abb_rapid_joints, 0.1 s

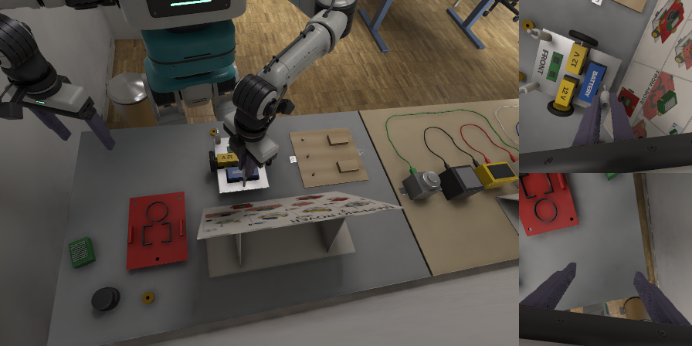R joints 114 78 -102 127 -80 96 -99, 340 -330 183, 0 0 -100, -54 -84 0, 102. L joints 99 9 -98 69 100 -87 -11, 523 18 148, 0 0 -100, 95 32 0, 16. Torso joints 352. Base. Camera 813 -123 736, -40 25 -88, 37 93 10
T_ROB_R: MoveAbsJ [113.6,78.1,-101.8,126.7,-79.5,96.0,-98.9], vmax, fine, tool0;
T_ROB_R: g_MoveTo 101.5;
T_ROB_L: MoveAbsJ [98.5,8.7,-97.8,69.5,100.3,-86.8,-11.3], vmax, fine, tool0;
T_ROB_L: g_MoveTo 16.2;
Set_torso [352.1];
Set_base [0.0,0.0,0.0];

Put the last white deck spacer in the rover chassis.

T_ROB_L: MoveAbsJ [98.4,8.7,-97.9,69.5,100.1,-86.7,-11.3], vmax, fine, tool0;
T_ROB_L: g_MoveTo 0.0;
